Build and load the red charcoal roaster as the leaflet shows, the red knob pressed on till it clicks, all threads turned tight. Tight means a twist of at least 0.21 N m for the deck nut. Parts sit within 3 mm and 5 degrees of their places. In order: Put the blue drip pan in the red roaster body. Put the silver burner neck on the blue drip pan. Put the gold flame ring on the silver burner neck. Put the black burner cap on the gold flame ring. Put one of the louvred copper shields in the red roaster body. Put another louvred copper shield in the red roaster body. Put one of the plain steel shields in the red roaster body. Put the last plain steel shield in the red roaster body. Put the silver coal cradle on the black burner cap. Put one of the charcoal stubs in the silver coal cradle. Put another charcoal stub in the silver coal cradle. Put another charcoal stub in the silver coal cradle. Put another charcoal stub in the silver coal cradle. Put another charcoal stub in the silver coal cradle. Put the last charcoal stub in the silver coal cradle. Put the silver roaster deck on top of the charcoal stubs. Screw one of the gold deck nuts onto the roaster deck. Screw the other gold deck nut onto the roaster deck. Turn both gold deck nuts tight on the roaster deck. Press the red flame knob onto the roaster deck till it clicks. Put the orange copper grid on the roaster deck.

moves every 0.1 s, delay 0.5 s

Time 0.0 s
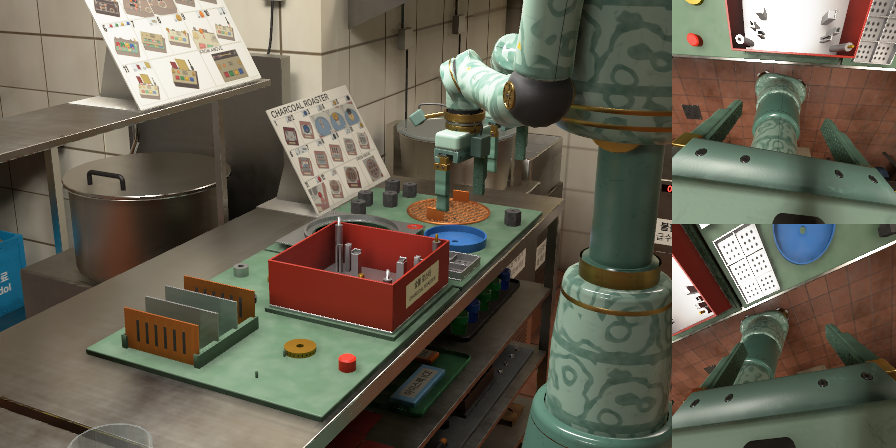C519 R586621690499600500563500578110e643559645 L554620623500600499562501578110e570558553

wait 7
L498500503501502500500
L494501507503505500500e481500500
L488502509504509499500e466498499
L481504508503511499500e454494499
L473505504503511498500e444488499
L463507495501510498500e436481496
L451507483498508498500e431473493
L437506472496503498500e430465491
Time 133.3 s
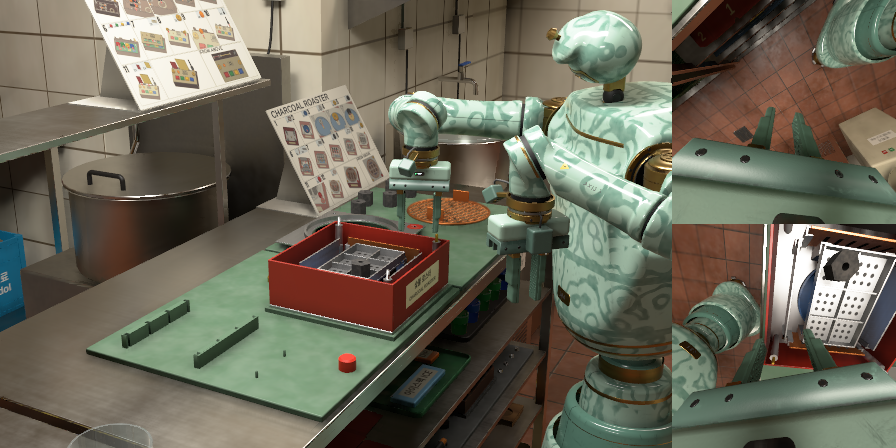C519 R538642654500600499401500515053e542600722 L570637557500600500596500528025e625603516

R488508564501494499500e531514544
R487508564501494499500
R487508564501495500500
R488508564501495500500
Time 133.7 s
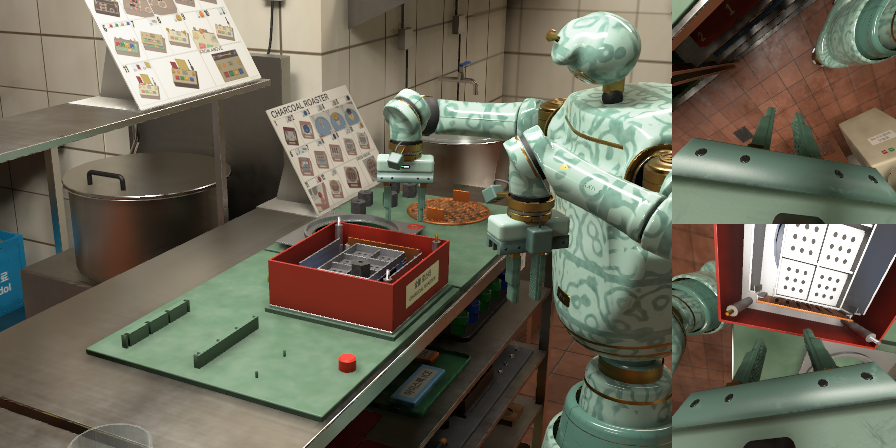C519 R533646680499600499400499507053e549606746 L570637557500600500596500528025e625603516

R488509563501495500500
R488509563501495500500
R488508563501495500500
R488508563500495500500
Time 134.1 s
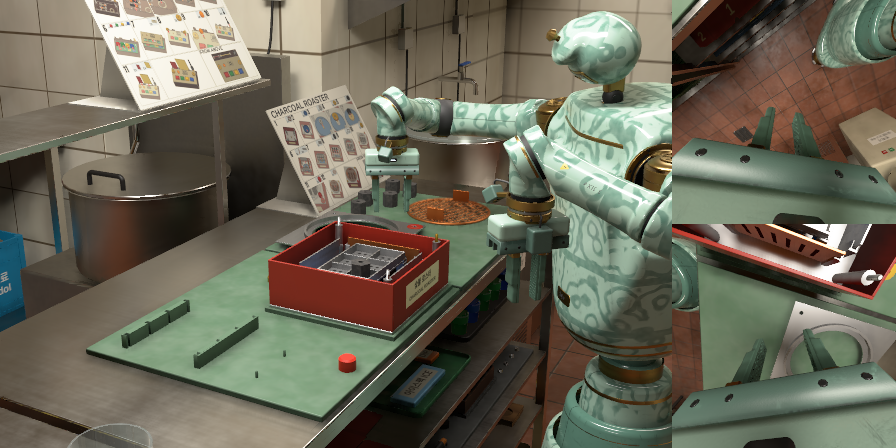C519 R528649706500600499400500499053e562612765 L570637557500600500596500528025e625603516

R488508563500495500500
R488508563501495501500
R488508563501495501500
R488508561501495500500
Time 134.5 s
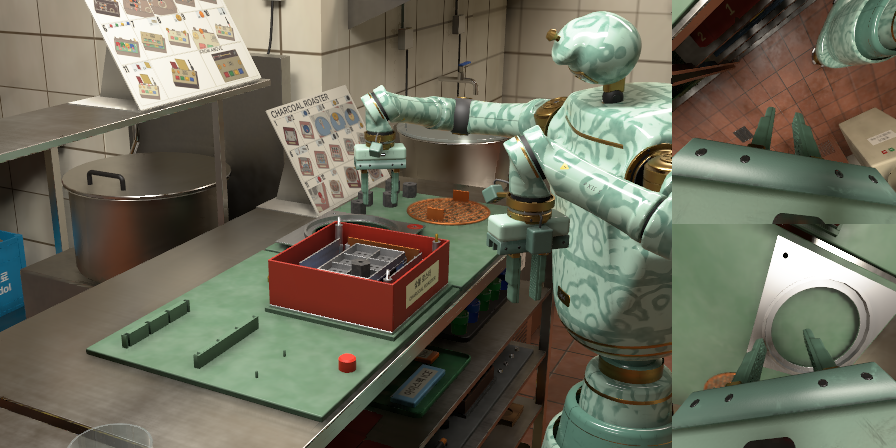C519 R523653732500600500400500492053e576613777 L570637557500600500596500528025e625603516

R489508557500495500500
R490509547500496500500
R493510536501497501500
R495512521
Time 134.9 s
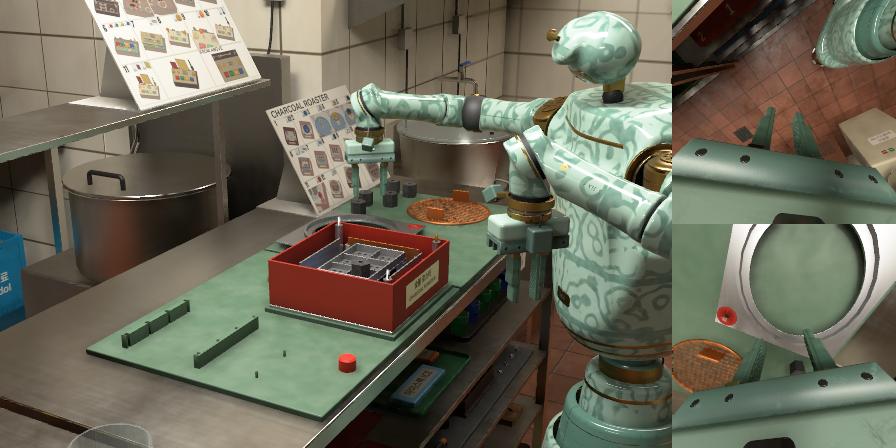C519 R519656758500600500401500484053e585613782 L570637557500600500596500528025e625603516

R498511509
R499507502
hold
hold
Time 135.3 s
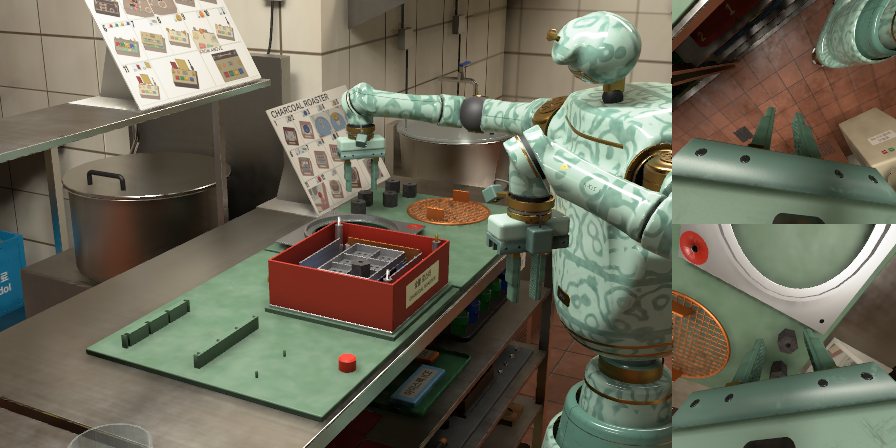C519 R514660780501600499403500478053e586613783 L570637557500600500596500528025e625603516

hold
hold
hold
R500500499
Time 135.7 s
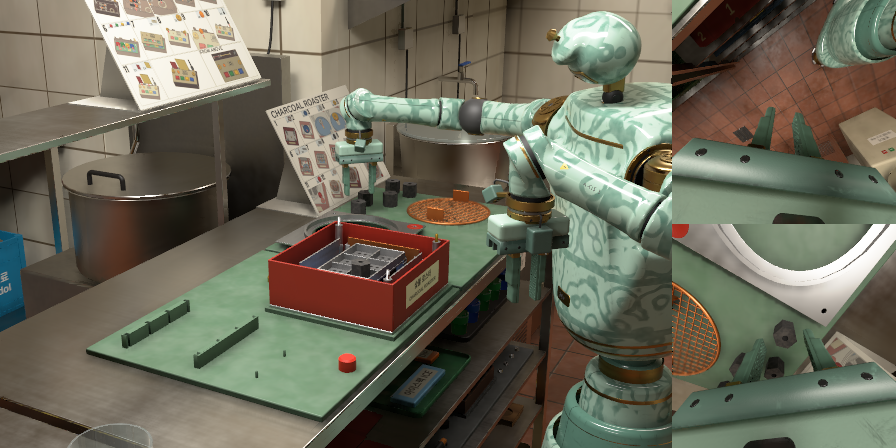C519 R514664784500600500403500477053e586615783 L570637557500600500596500528025e625603516

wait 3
R500505504
R499511509500501500500
R499516507
R499517503
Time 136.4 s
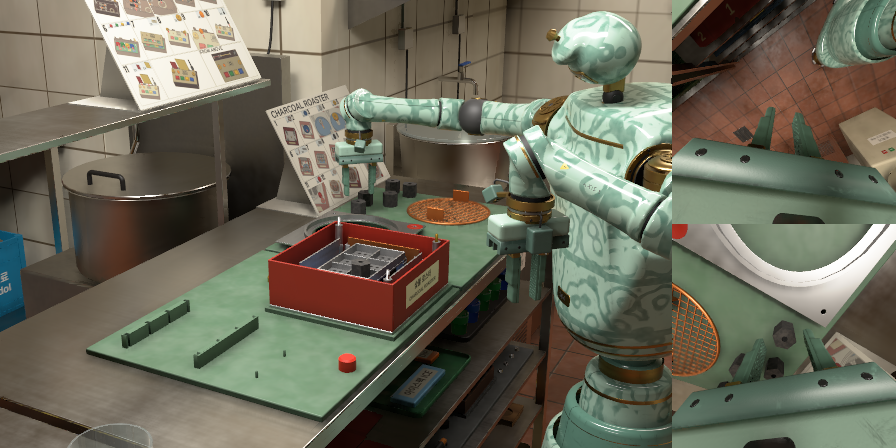C519 R513664784500600500403500477053e586615782 L570637557500600500596500528025e625603516

R500515500
R501511500
hold
hold
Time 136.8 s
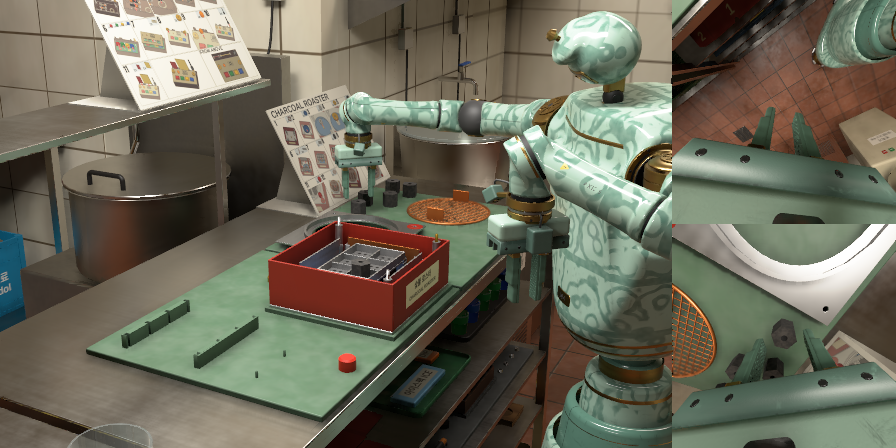C519 R513667786500600500403500478053e585616782 L570637557500600500596500528025e625603516

R500499500
hold
R500500500500500500476
hold
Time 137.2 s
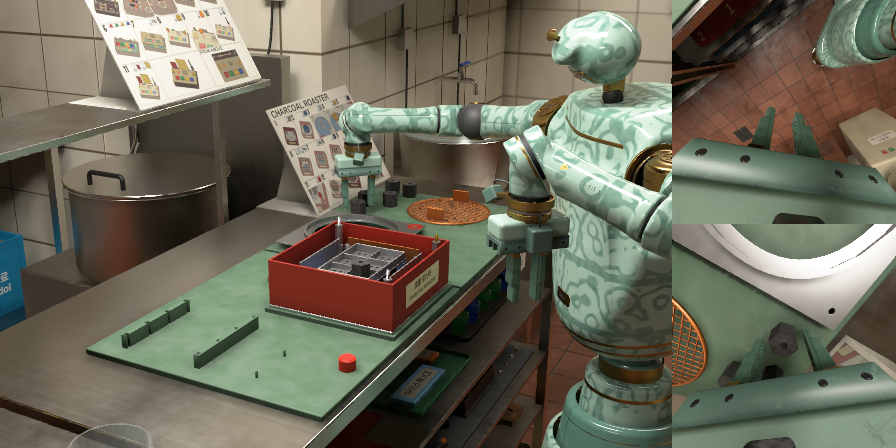C519 R513673786500600500402500478053e585617782 L570637557500600500596500528025e625603516

hold
hold
R500498500
R500490499
R500478498
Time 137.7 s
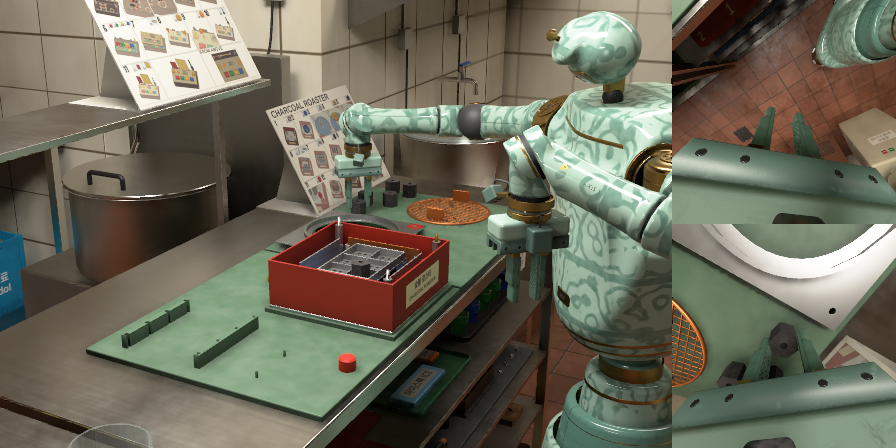C519 R513673786500600500402500478034e585618782 L570637557500600500596500528025e625603516

R500463492
R499453483500501500500
R498454469500502500500
R497461456
R495472446500502499500
R494482440499503499500
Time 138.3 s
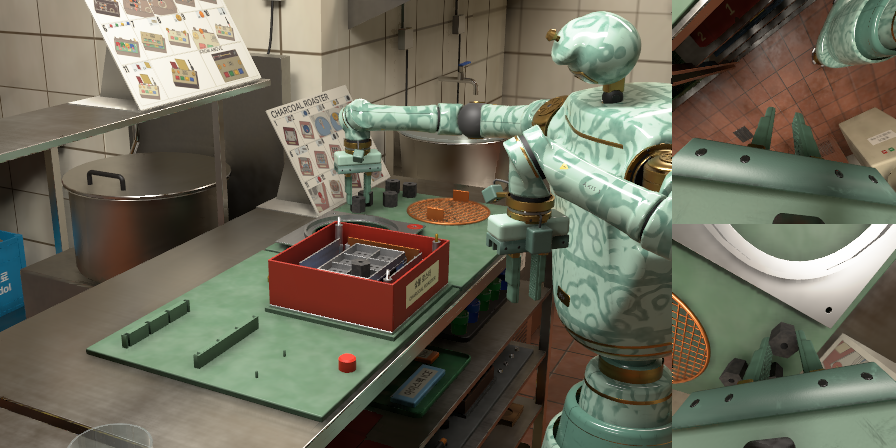C519 R513669786500600500402500478034e585617782 L570637557500600500596500528025e625603516

R495488437499503500500
R495491437500502500500
R495492437500502500500
R495492437499503500500
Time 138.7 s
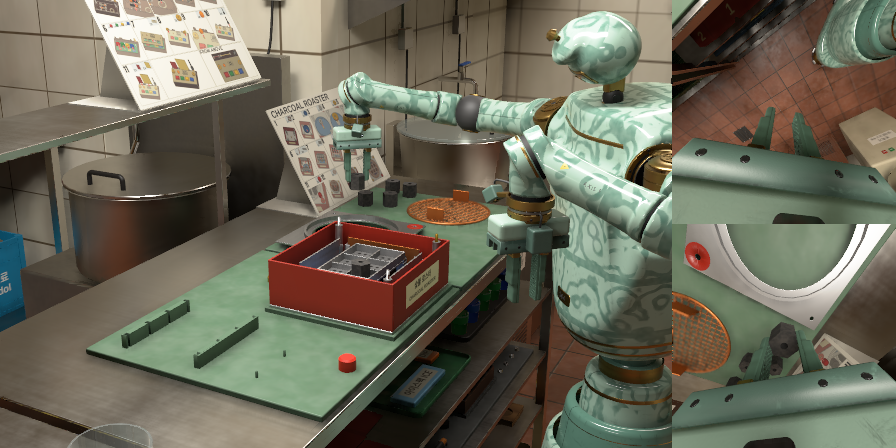C519 R512651774499600500402499480034e582612781 L570637557500600500596500528025e625603516

R495491438499503500500
R495491438499503500500
R495492438
R495492438500502500500
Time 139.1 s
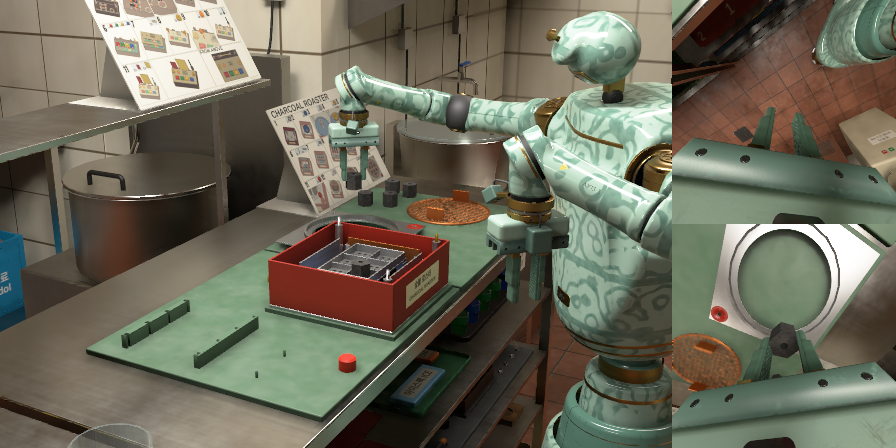C519 R509645749500600501401500483034e574611776 L570637557500600500596500528025e625603516

R495492438500503500500
R495491438499503501500e476493459
R495491438499502501500e478494455
R495491438499502501500e480492452
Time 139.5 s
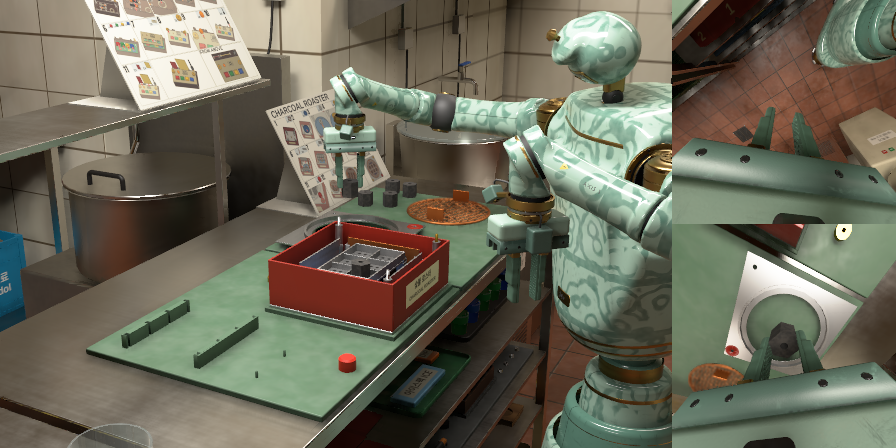C519 R507642724500600500401500487034e562608765 L570637557500600500596500528025e625603516

R496492438500503500500e483491448
R496493438500503500500
R495494438499503501500
R495498439499502501500
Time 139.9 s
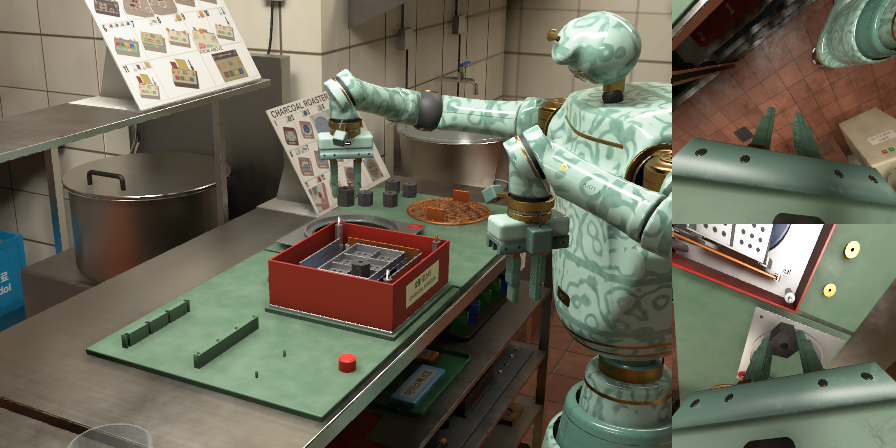C519 R504638698500600501400500491034e550604749 L570637557500600500596500528025e625603516

R495509444499502501500
R496519451500502501500
R497527467
R498529482
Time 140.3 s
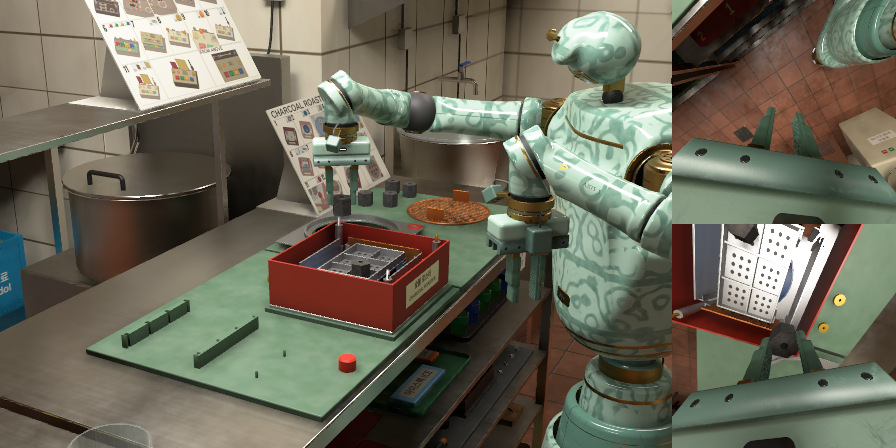C519 R502635672501600501400501495034e543601727 L570637557500600500596500528025e625603516

R499525494
R500517499499500500500
R500508501
hold
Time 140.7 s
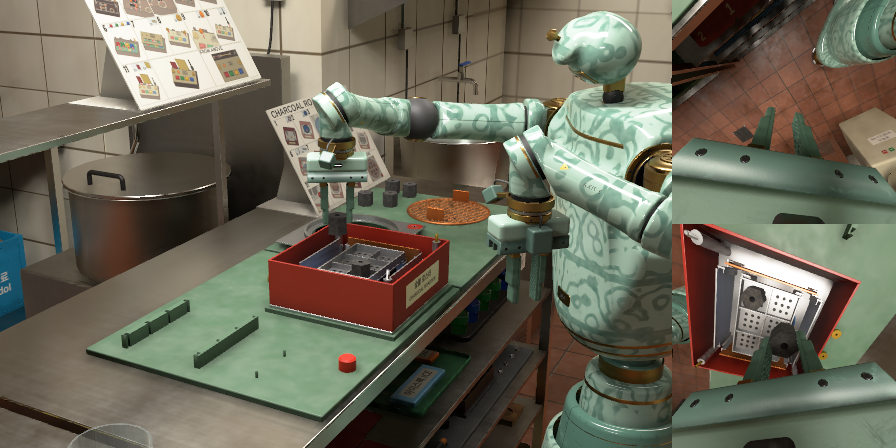C519 R500638648500600501400500498034e542601704 L570637557500600500596500528025e625603516

hold
hold
hold
hold
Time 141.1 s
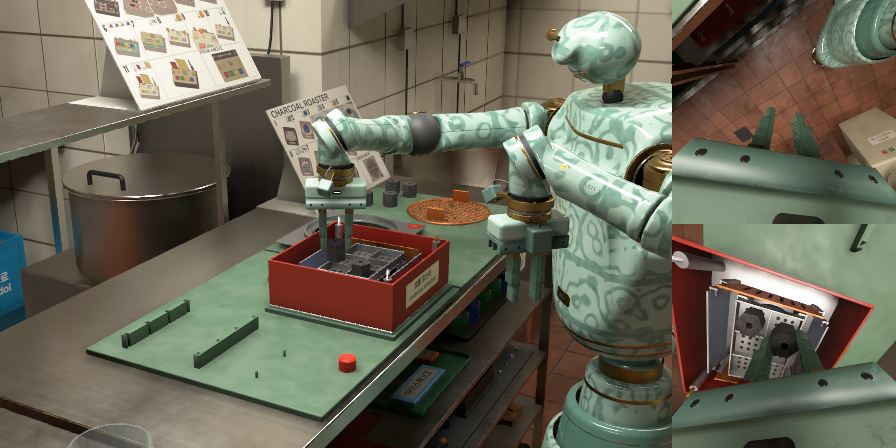C519 R499648643500600500400500499034e543607700 L570637557500600500596500528025e625603516

R501499501
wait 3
R500505501
R501510501
R501513501
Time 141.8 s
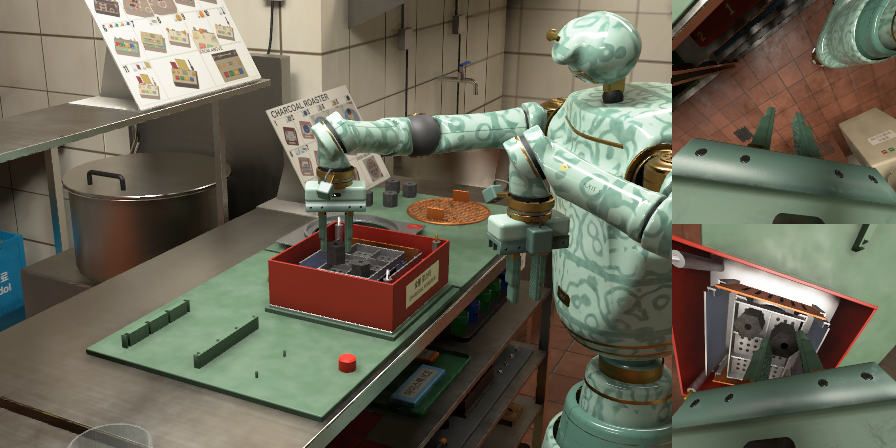C519 R499649644500600500400500499034e542607700 L570637557500600500596500528025e625603516

R501513500500501500500
R500511500
R500506500
R500502500
hold
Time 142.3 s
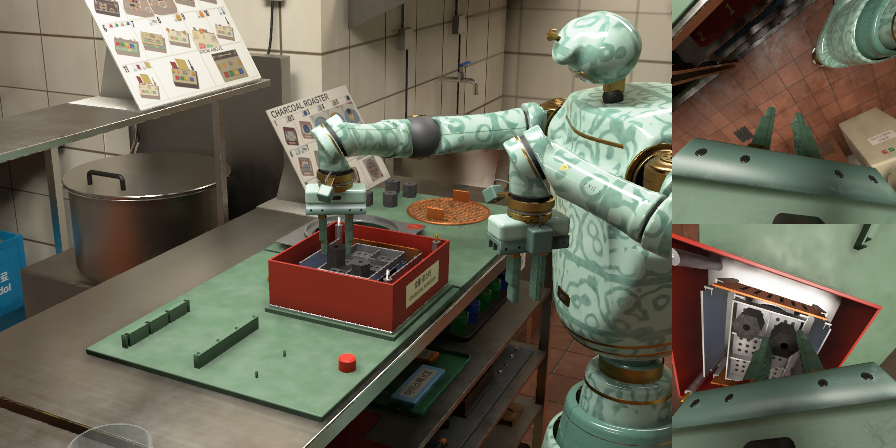C519 R499651644500600500400500499034e542608701 L570637557500600500596500528025e625603516

hold
hold
R501500500500500500510
R501500500500500500507
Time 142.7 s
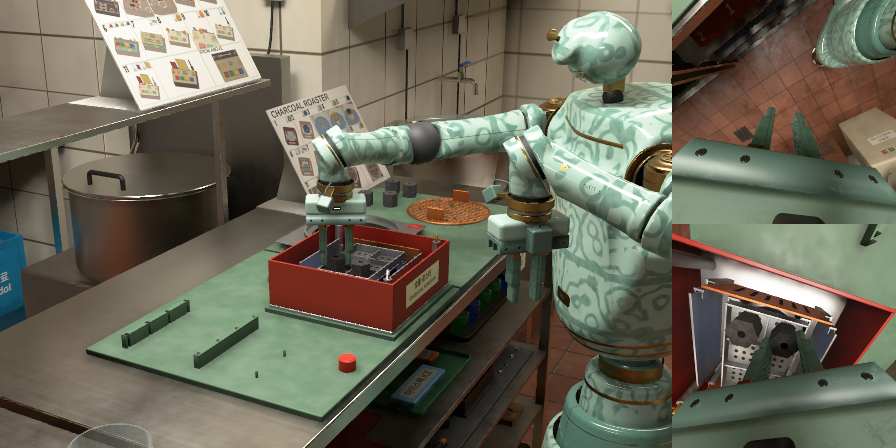C519 R499656644500600500400500499034e543611701 L570637557500600500596500528025e625603516

hold
hold
R500498501
R500490501
R501478502
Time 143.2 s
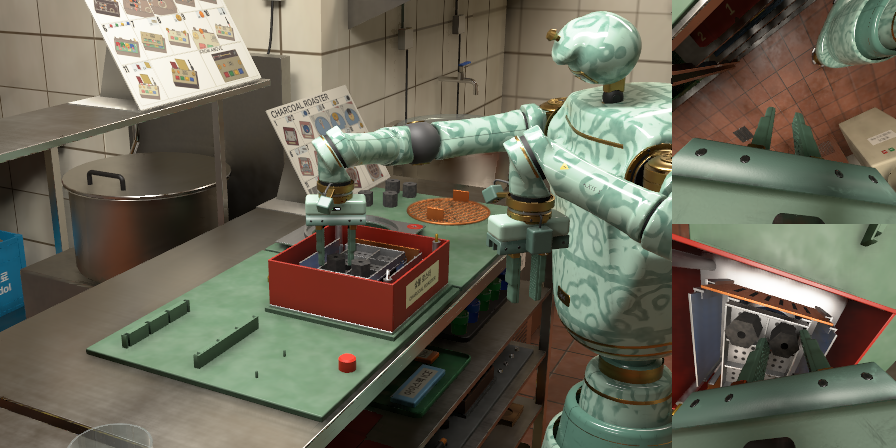C519 R499656644500600500400500499044e543611701 L570637557500600500596500528025e625603516

R502462507
R504452515500499500500
R507455531500498500500
R510467546500498500500
R511484557500497499500
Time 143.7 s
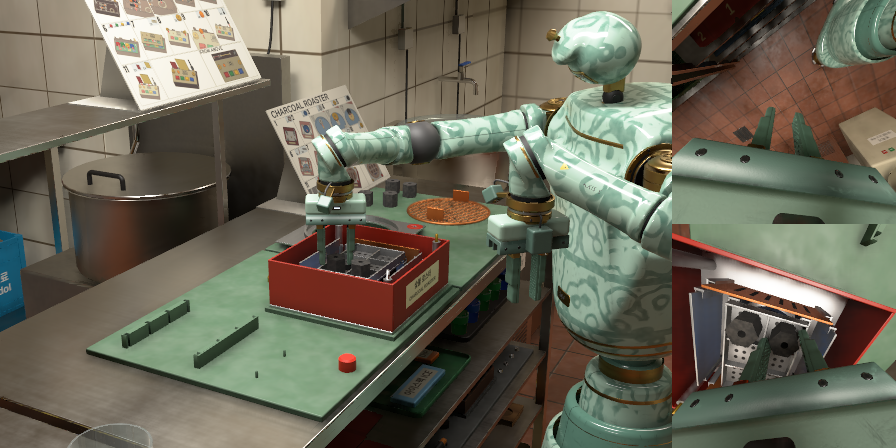C519 R499654644500600500400500499041e543610701 L570637557500600500596500528025e625603516

R513498561500497499500
R513507562501497499500e511511561
R514510562501497499500e515514558
R514512562500497499500
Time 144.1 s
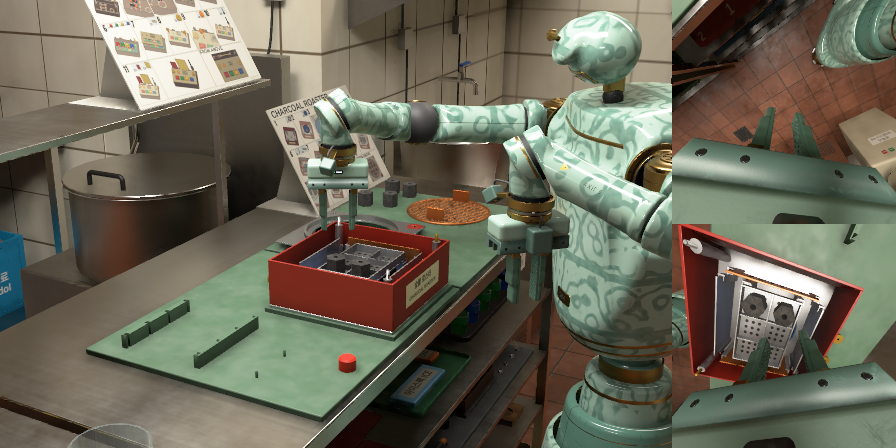C519 R501638650499600500400499498041e542600708 L570637557500600500596500528025e625603516

R514513563500497499500
R513512563501497499500
R513512562501497499500
R513512562500497499500
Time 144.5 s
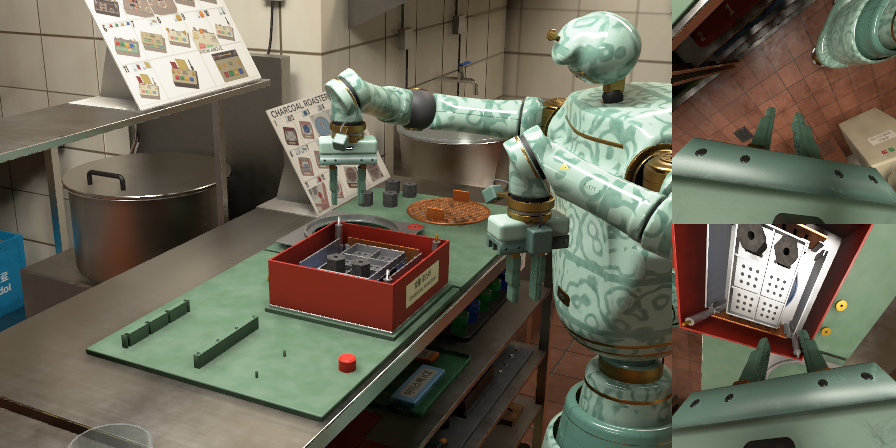C519 R506635674499600500400499494041e544600732 L570637557500600500596500528025e625603516

R514513562500497500500
R514512562501497500500e537511536
R513511562501497500500
R513512562500497499500
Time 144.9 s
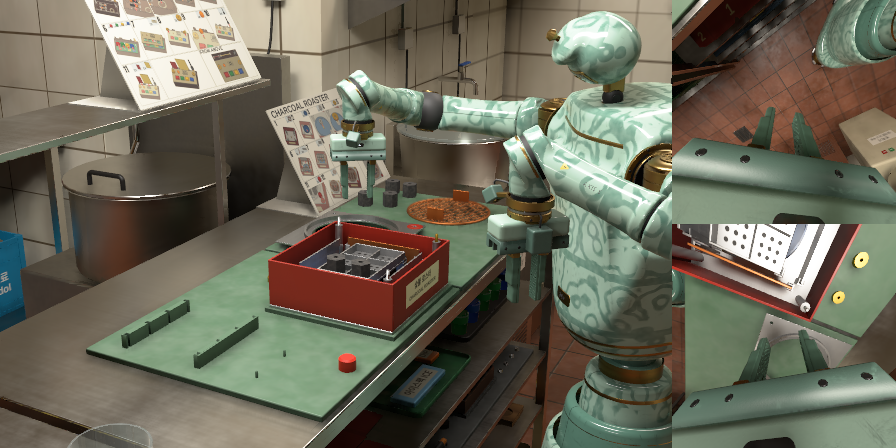C519 R511639700499600500400499490041e554605755 L570637557500600500596500528025e625603516

R513512561500497499500
R513511561501497500500
R513511561501497500500
R514511561500497500500
